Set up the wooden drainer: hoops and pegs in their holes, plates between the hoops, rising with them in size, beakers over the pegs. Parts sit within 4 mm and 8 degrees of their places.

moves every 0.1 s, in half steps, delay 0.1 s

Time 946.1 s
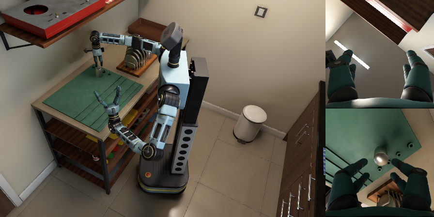C546 R400787638501600500466500594050t519467631i519533631m481533631r481467631e476736637 L444733503476414544410502456112t519566631i519434631m481434631r481566631e513765428

R500514502
hold
hold
hold
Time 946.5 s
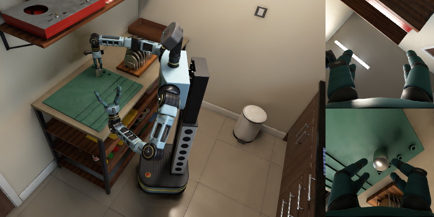C546 R399790638500600500466500594050t519467631i519533631m481533631r481467631e476736637 L444733503476414544410502456112t519566631i519434631m481434631r481566631e513765428

hold
hold
R504498502
hold
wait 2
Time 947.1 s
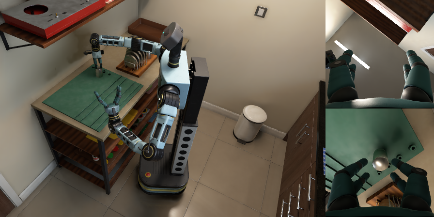C546 R400790639500600500466500594050t519467631i519533631m481533631r481467631e476736637 L444733503476414544410502456112t519566631i519434631m481434631r481566631e513765428

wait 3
R504518502500502500500
R504536504498502502500
R504548504
R504550504
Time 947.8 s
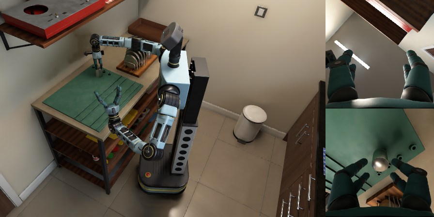C546 R400794639500600500466500594050t519467631i519533631m481533631r481467631e477738637 L444733503476414544410502456112t519566631i519434631m481434631r481566631e513765428

R502544502
R504536500
R502522500
hold
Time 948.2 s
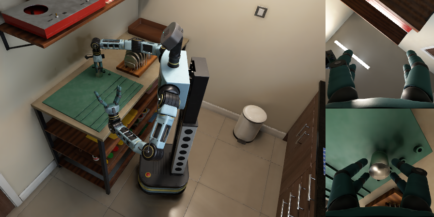C546 R400801639500600499467500594050t519467631i519533631m481533631r481467631e477740636 L444733503476414544410502456112t519566631i519434631m481434631r481566631e513765428

hold
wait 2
Rt500505500i500495500m500495500r500505500
hold
Rt500505500m500495500r500505500
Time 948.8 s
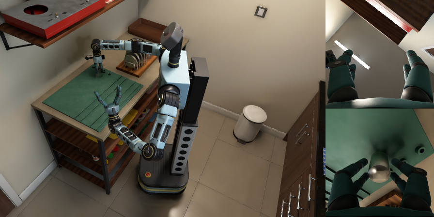C546 R400802639500600500467500594044t519470631i519530631m481530631r481470631e477740636 L444733503476414544410502456112t519566631i519434631m481434631r481566631e513765428

Rt500505500i500496500m500495500r500505500
Rt500505500i500496500m500495500r500505500
Rt500505500i500496500m500495500r500505500
Rt500505500i500496500m500495500r500505500
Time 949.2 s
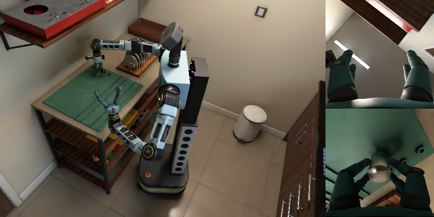C546 R400802639500600500467500594034t519476631i519526631m481525631r481475631e477740636 L444733503476414544410502456112t519566631i519434631m481434631r481566631e513765428

Rt500501500i500496500m500500501r500502500
Rt500502499i500498500m500497499r500503499
Rt500506498i500492498m500490497r500509497
Rt500511497i500486496m500484495r500515496
